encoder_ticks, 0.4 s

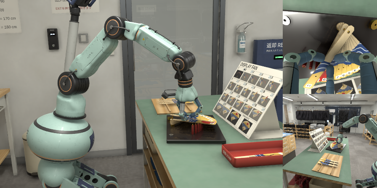R joints 38 31 80 19 61 -98, 464 -311 65, 11 13 -98, 62 77 17, 23, tips 0 -21 132, 16 10 132, -16 10 132. Torso joints 164. Base. Camera 115 -1495 452, 12 97 -22, 99 -13 -3
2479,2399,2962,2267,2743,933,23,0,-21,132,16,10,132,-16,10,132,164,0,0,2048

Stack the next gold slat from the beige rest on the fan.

2479,2403,2966,2269,2735,930,8,0,-18,132,15,8,131,-14,8,131,163,0,0,2048
